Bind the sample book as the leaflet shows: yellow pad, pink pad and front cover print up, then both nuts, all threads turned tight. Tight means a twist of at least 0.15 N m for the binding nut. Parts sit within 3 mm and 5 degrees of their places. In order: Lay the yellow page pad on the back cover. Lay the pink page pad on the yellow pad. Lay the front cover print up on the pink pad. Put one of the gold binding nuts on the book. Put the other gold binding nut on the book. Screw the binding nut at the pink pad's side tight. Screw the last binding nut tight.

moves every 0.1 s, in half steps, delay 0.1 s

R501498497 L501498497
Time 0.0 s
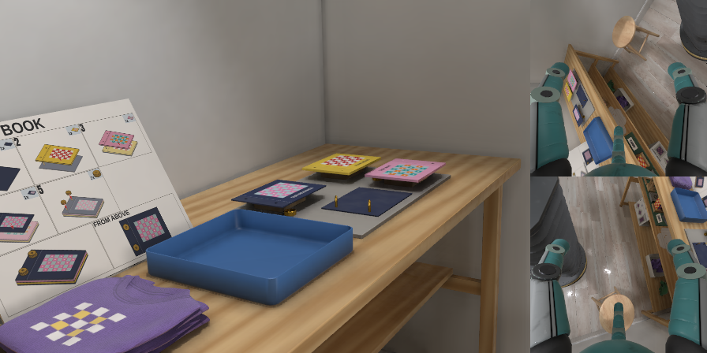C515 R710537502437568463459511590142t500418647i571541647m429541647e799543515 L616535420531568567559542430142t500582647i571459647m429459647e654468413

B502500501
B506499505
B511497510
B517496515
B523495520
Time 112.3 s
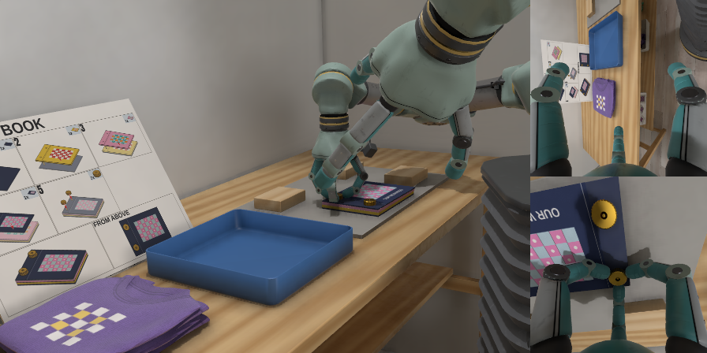C515 R538599574500600499405500469026t500477632i518509632m483510632e598555607 L532535413476568569591541491142t500582647i571459647m429459647e565468434

R502496499500374500500t500499501
R502496499501372502500t500500501
R502498499501372502500i500501501
R503498498500372500500
R503498498500372500500
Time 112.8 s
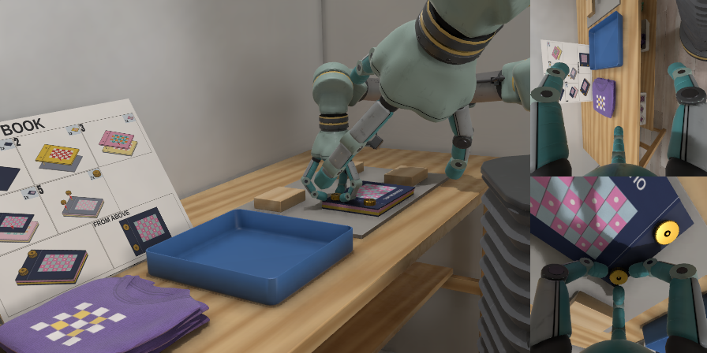C515 R537599575500600500459500409034t500475632i521512632m478513632e599549608 L532535413476568569591541491142t500582647i571459647m429459647e565468434

R502496499500372500500
R502496499500372500500
R502496499500372500500
R501496497500372500500
R501496497500372500500
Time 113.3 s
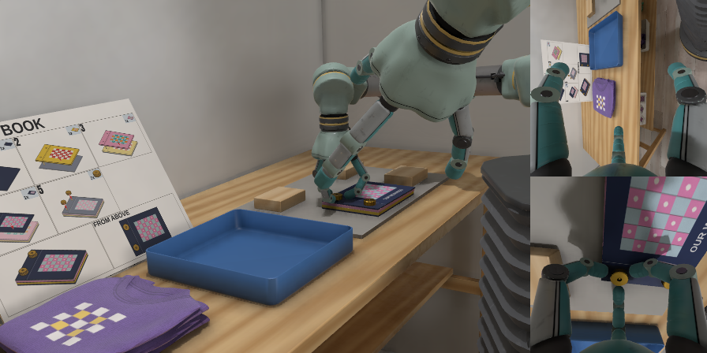C515 R538599575500600500560500420034t500475632i521513633m478513632e599544609 L532535413476568569591541491142t500582647i571459647m429459647e565468434

R502496499500372500500
R502496499498372501500
R503498498498372501500
R503498498500372500500
R502496499500370500500
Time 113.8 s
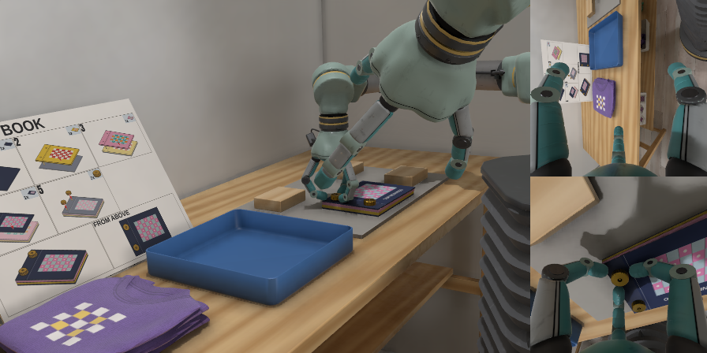C515 R538599574500600499600500505034t500475632i521513633m478513632e599539609 L532535413476568569591541491142t500582647i571459647m429459647e565468434

R502496499500370500500
R501496497498372501500
R502496496500372500500
R502496499501372502500
R502496499500372500500
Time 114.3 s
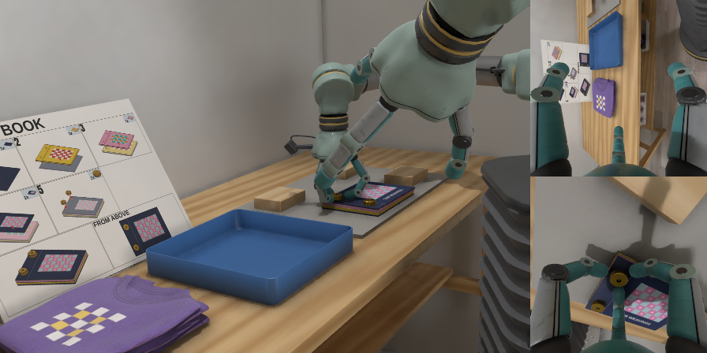C515 R538599574501600500551500586034t500475632i521513633m478513632e599536609 L532535413476568569591541491142t500582647i571459647m429459647e565468434

R502498499500372500500
R502498499500372500500
R502498499498372501500
R502496499500372500500
R502496499500378500500
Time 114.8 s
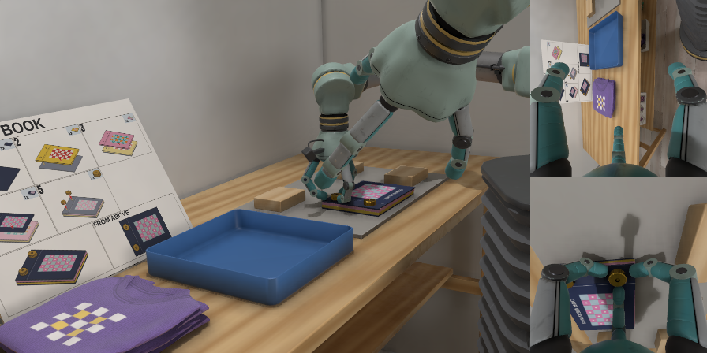C515 R538599575500600500458500591034t500475632i521513633m478513632e598532609 L532535413476568569591541491142t500582647i571459647m429459647e565468434

R501496497500414500500
R502496496500456500500
hold
hold
R502498499
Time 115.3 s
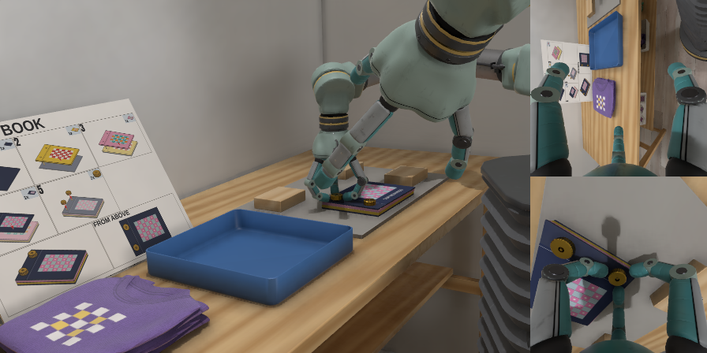C515 R538599574500600500415500553034t500475632i521513633m478513632e598530609 L532535413476568569591541491142t500582647i571459647m429459647e565468434

Rt500504500i496497500m503498500
Rt500505500m508495500
R502498499500502500500i495497499m504498500
R502498499501504502500t500504500i495497499m504498500
Rt500501498i495497497m504498497
R502496499500506500500t500508495i488493492m512493492
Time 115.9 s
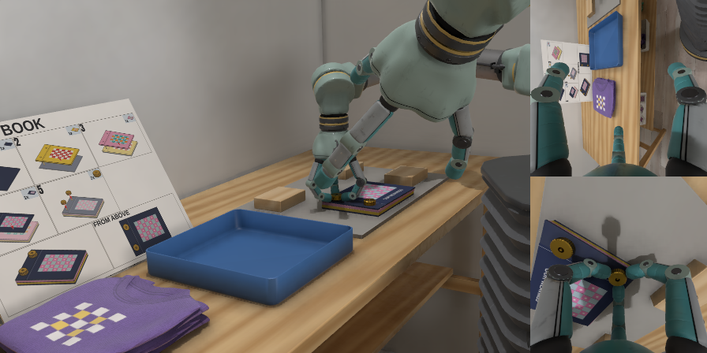C515 R538599575500600500416500554024t500480633i516510632m483510633e598530609 L532535413476568569591541491142t500582647i571459647m429459647e565468434

R502496499500510500500t500511492i485491488m516490488
R502496499500524500500t500512492i483491487m517490487
R502496496500540500500t500512492i483491487m517490487
R502496496500570500500t500513492i483490486
R501496497500598500500m518490486
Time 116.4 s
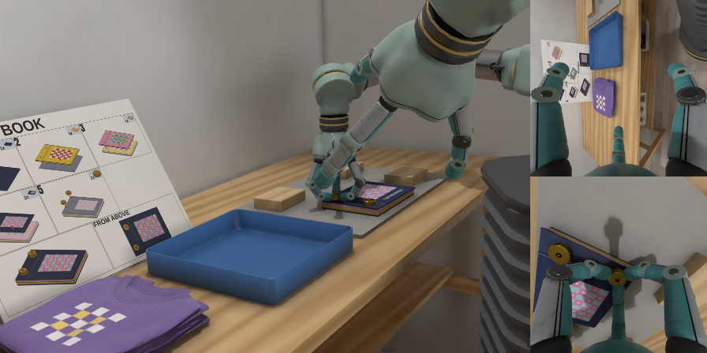C515 R538599575500600500424500565020t500481631i514509631m485508631e598531609 L532535413476568569591541491142t500582647i571459647m429459647e565468434

R502496499501618502500
R502496499501624502500t500513491i483489485m519490485
R501496497501626502500t500515490i481488483m521489483
R501496497500626500500t500516489i480487482m522488481
R501496497498626501500i481487482
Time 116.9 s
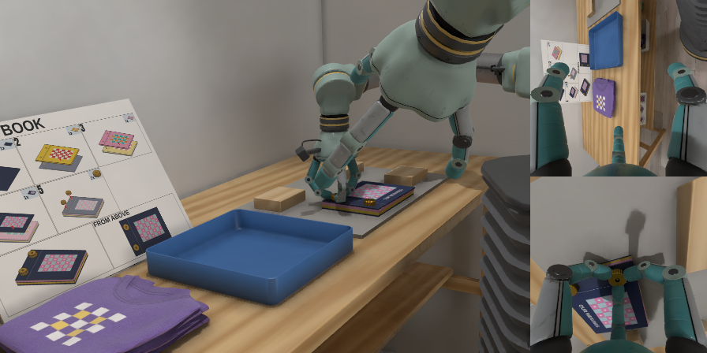C515 R538599575500600500497500600019t500481631i514509631m484508631e599534609 L532535413476568569591541491142t500582647i571459647m429459647e565468434

R502496499500626500500t500515490m522489482
R503496498500626500500i482487483
R502496499500626500500
R501496497501626502500m521489483
R501496497500626500500
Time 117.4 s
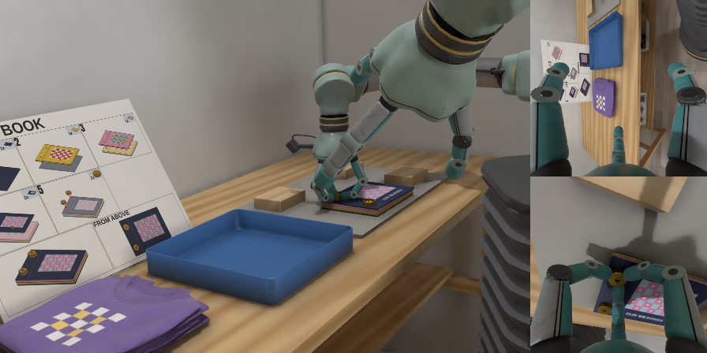C515 R538599575500600500580500560019t500481631i514509631m485508631e599538610 L532535413476568569591541491142t500582647i571459647m429459647e565468434

R501496497500626500500
R502496499500626500500
R502496499500626500500t500514490i483488484m521490483
R503496498500626500500
R502496496500626500500
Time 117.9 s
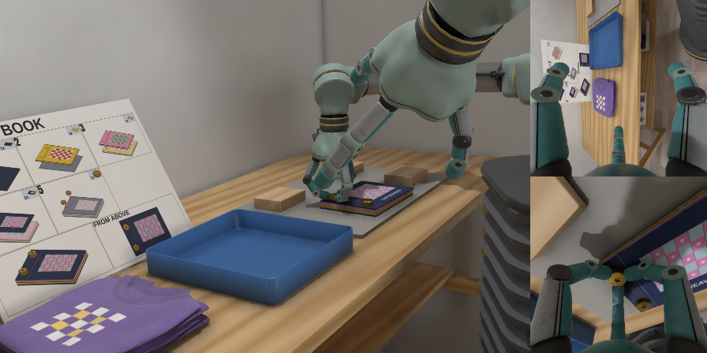C515 R537599575500600500595500470019t500481631i514509631m485508631e599542609 L532535413476568569591541491142t500582647i571459647m429459647e565468434

R502496496502624499500
R502496499502624499500
R502496499500626500500
R503496498500626500500
R503496498500626500500
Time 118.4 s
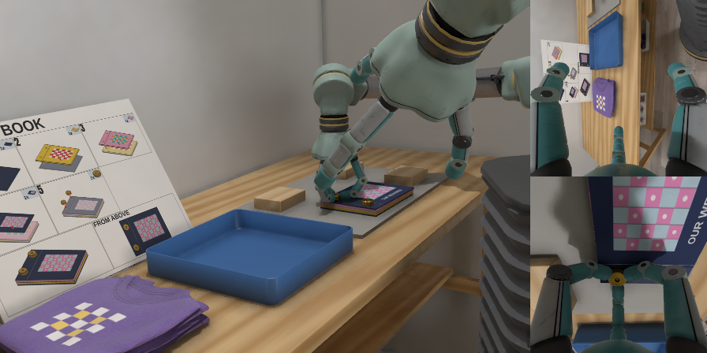C515 R537599575500600500531500405019t500481631i514509631m485508631e599546609 L532535413476568569591541491142t500582647i571459647m429459647e565468434

R503496498500626500500
R502496499500626500500
R502496499500626500500
R502496499500626500500
R502496496500626500500
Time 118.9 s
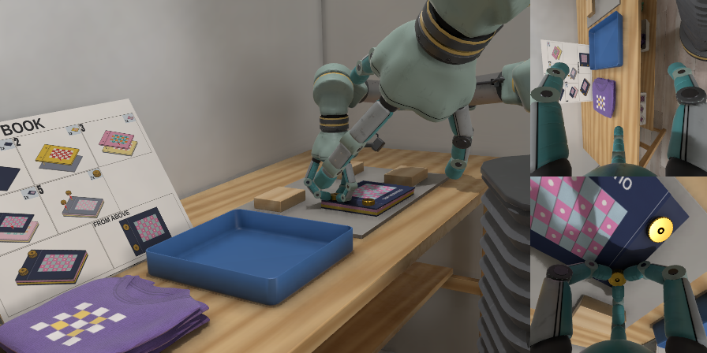C515 R538599575500600500440500420019t500481631i514509631m485508631e599552608 L532535413476568569591541491142t500582647i571459647m429459647e565468434

R502496496500618500500
R502496496500582500500t500514491i483487484
R503496498500542500500
hold
hold
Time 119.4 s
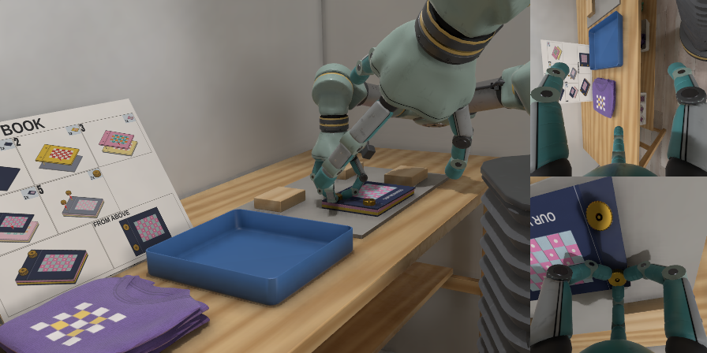C515 R538599575500600500402500482019t500481631i514508631m485508631e598556607 L532535413476568569591541491142t500582647i571459647m429459647e565468434

hold
R502496499t500511493i487490488m516492488
R502496499500496500500t500504498i495496497m506497497
R502496499500490500500t500499500i501500500m499500500
R502496499500478500500t500498500i502501500m498501500
R502496499500444500500t500496500i503502500m497502500
R502496499500408500500t500496500i503502500m497502500
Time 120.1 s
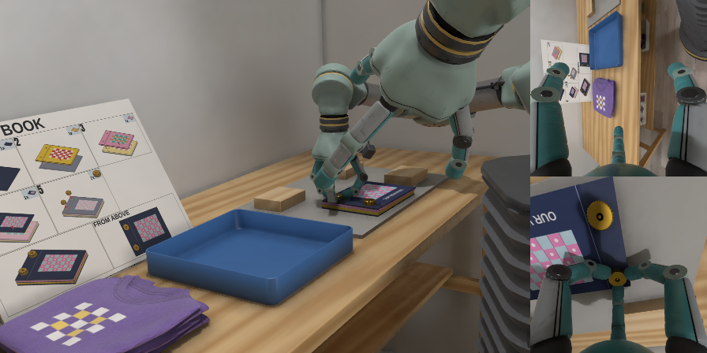C515 R538599575500600500403500477022t500480632i515509632m483509632e598556607 L532535413476568569591541491142t500582647i571459647m429459647e565468434

R502496499500382500500m497502500
R502496499500374500500i504502500m497502500
R501496497500372500500m498502501
R501496497500372500500t500500501i503501501
R501496497500372500500t500500501
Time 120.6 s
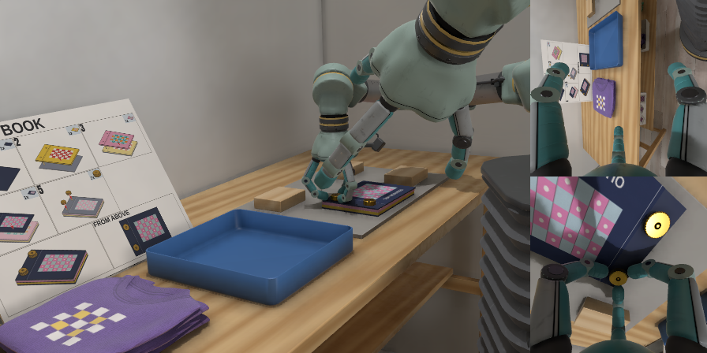C515 R538599575500600500450500413031t500476632i520512632m479511632e598550608 L532535413476568569591541491142t500582647i571459647m429459647e565468434

R503498498500372500500
R503498498498372501500
R502496499498372501500
R502496499500372500500
R502496499501372502500
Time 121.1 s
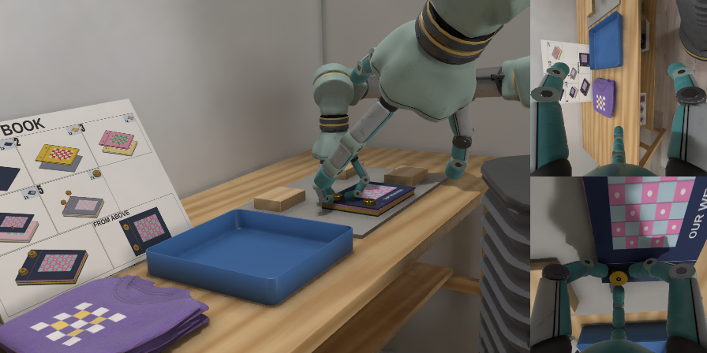C515 R538599574500600500535500406033t500476633i521512633m479512633e599545609 L532535413476568569591541491142t500582647i571459647m429459647e565468434

R502496499501372502500
R502496499500372500500
R502496499500370500500
R502498499500370500500
R502496496500372500500
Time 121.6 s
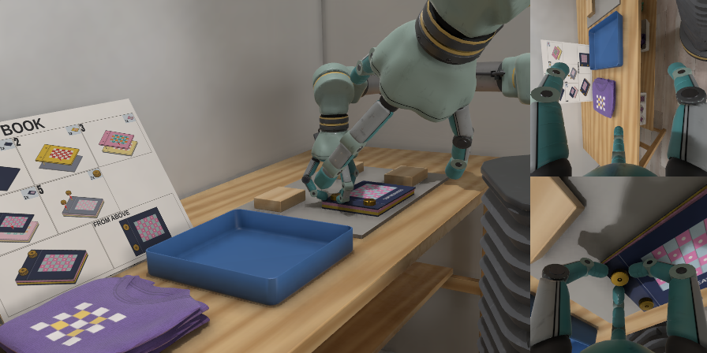C515 R538599575500600500599500486033t500476633i521512633m479512633e599541609 L532535413476568569591541491142t500582647i571459647m429459647e565468434

R502496496500372500500
R502496496500372500500
R502496499501372502500
R502498499500372500500
R502496499500372500500
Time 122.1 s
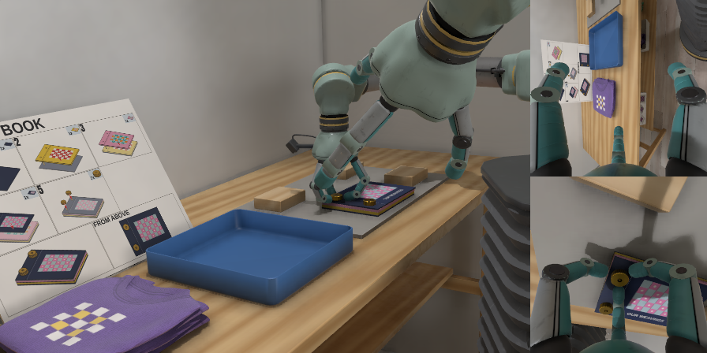C515 R538599574500600500567500574033t500476633i521512633m479512633e599537609 L532535413476568569591541491142t500582647i571459647m429459647e565468434

R502496499500372500500
R502496499500372500500
R502498499500372500500
R502498499500372500500
R501496497500372500500
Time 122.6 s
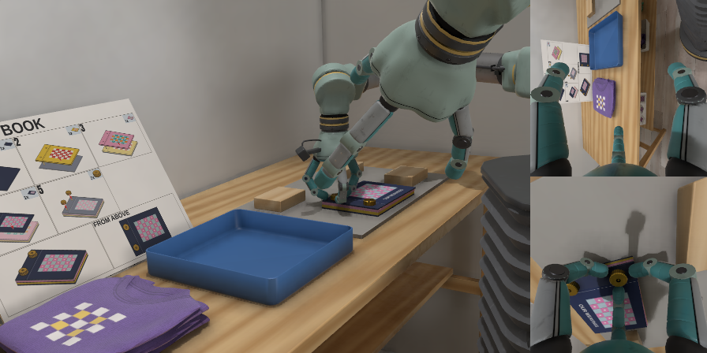C515 R538599575500600500476500597033t500476633i521512633m479512633e599533609 L532535413476568569591541491142t500582647i571459647m429459647e565468434

R501496497500378500500
R501496497500414500500
R502498499500456500500
hold
hold
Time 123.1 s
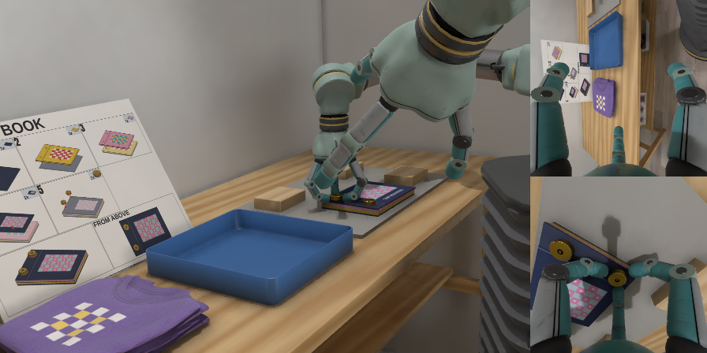C515 R537599575500600500416500554033t500476633i521512633m479512633e598531609 L532535413476568569591541491142t500582647i571459647m429459647e565468434

hold
R503496498t500505500i496498500m504498500
R505496497500502500500
Rt500505500i495498500m504497500
R503496498501504502500t500504500i495498500m504497500
R502496499501506502500i496498500m500499500
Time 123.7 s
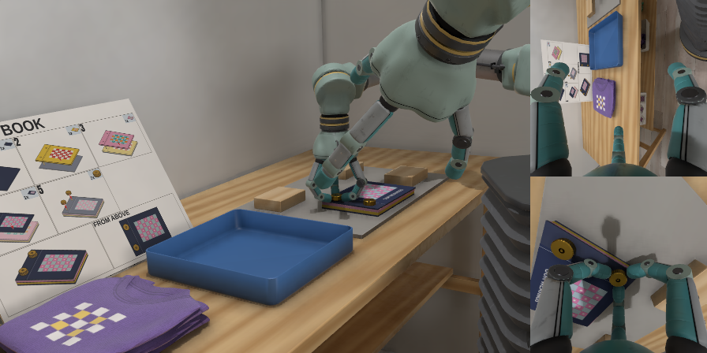C515 R538599574500600500416500554025t500480633i518510633m482511633e599531609 L532535413476568569591541491142t500582647i571459647m429459647e565468434

R502496499500510500500t500501498i496498497m504497497
R502496499500522500500t500507494i490494491m512493491
R502498499500540500500t500512491i484490486m518490486
R501496497500572500500
R501494497500600500500m516490488
